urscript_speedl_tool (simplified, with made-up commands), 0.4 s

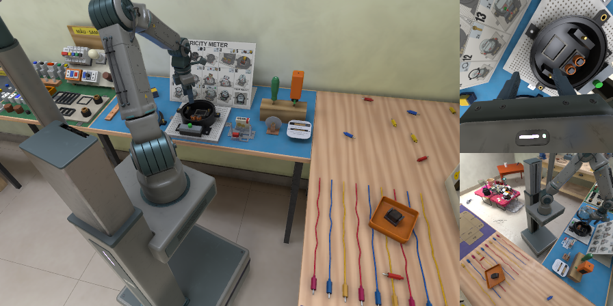R -222 725 1048, 0 100 -1, 44 -1 -90, 60. Base. Camera 824, -4 72 69, 100 6 0

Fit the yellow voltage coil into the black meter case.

speedl(in_tool([-0.119, -0.271, 0.017, 0.01, 0.00, 0.06]), a=5)
rq_move(115)
set_base([0.000, 0.000, 0.000])
